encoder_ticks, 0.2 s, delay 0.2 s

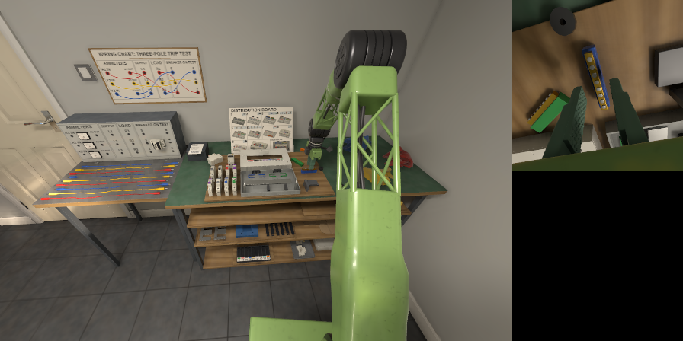R joints 4 42 99 0 39 78, 885 -59 52, 1 0 -100, -99 -13 -1, 31. Torso joints 581. Base. Head 3 38. Camera 26 200 694, 78 4 -62, 6 -100 0
2095,2529,3169,2051,2490,2939,31,581,0,0,2048,2085,2485

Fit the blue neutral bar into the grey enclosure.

2095,2537,3172,2051,2479,2939,31,581,0,0,2048,2084,2485
